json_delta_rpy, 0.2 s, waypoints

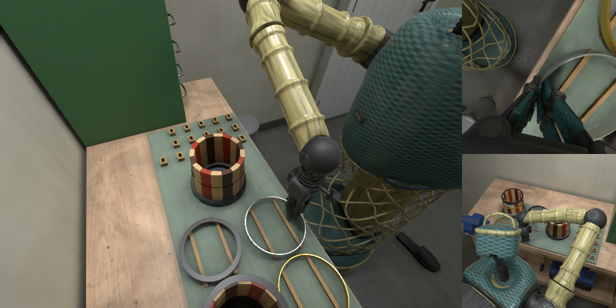R 466 259 46, 1 1 -100, 84 55 1, 5. Base. Camera 691 562 653, -6 -65 -76, -100 8 1

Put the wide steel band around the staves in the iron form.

{"arm": {"position": {"x": 0.2, "y": -0.1, "z": 12.8}, "rotation": {"roll": 0.0, "pitch": -0.1, "yaw": 0.0}, "grip": 0.00}}
